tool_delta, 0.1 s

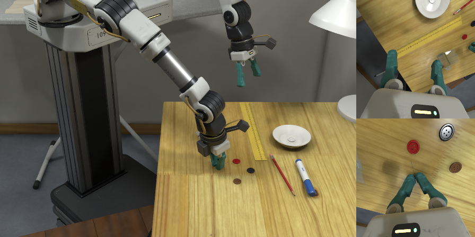R 100 801 1024, 16 98 11, 56 0 -83, 1. L 204 669 1262, 23 96 -19, -64 0 -77, 72. Camera 814, 0 54 84, 100 1 0

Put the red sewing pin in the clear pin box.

R503501483500500500499 L500500500
